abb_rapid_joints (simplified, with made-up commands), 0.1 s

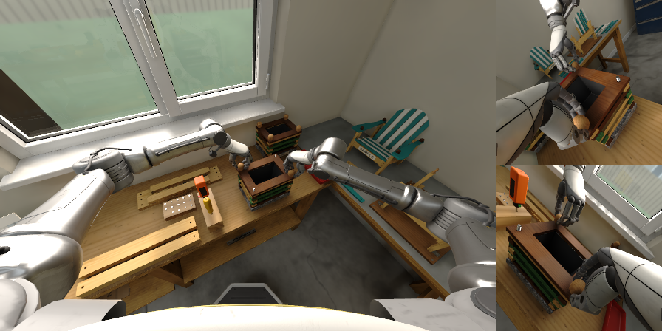R joints 34 54 -51 113 48 -54 20, 613 -205 189, 0 0 -100, 76 65 0, 24, tips 15 31 134, 25 71 135, 6 71 135, -11 68 131. L joints 58 36 -63 89 84 -55 -31, 651 33 192, 1 1 -100, -8 100 1, 24, tips 15 -31 134, 24 -71 135, 6 -71 135, -11 -67 131. Torso joints 852. Base. Head 0 49. Camera 134 -2 788, 66 0 -75, 0 -100 0
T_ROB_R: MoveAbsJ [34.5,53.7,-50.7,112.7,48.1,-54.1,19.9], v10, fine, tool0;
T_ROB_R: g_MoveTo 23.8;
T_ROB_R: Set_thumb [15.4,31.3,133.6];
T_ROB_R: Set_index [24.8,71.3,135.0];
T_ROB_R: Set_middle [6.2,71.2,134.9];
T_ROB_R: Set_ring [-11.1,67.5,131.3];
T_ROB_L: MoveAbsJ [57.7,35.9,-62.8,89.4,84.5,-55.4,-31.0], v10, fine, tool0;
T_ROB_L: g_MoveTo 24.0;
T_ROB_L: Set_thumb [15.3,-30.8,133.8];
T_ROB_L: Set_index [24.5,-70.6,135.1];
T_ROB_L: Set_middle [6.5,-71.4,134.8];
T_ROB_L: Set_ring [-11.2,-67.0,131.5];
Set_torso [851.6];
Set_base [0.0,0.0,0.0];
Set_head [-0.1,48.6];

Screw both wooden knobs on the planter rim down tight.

T_ROB_R: MoveAbsJ [28.8,45.1,-46.8,115.1,23.9,-71.2,50.3], v400, fine, tool0;
T_ROB_R: g_MoveTo 8.8;
T_ROB_R: Set_thumb [15.4,43.7,130.2];
T_ROB_R: Set_index [23.8,63.4,132.9];
T_ROB_R: Set_middle [6.3,68.5,134.3];
T_ROB_L: MoveAbsJ [63.2,28.7,-60.5,72.2,102.1,-73.0,-69.0], v800, fine, tool0;
T_ROB_L: g_MoveTo 9.2;
T_ROB_L: Set_thumb [15.8,-44.3,130.3];
T_ROB_L: Set_index [23.5,-62.5,133.1];
T_ROB_L: Set_middle [6.4,-66.9,133.2];
T_ROB_L: Set_ring [-11.3,-67.6,131.5];
Set_base [0.0,0.1,0.0];
Set_head [-0.2,48.6];
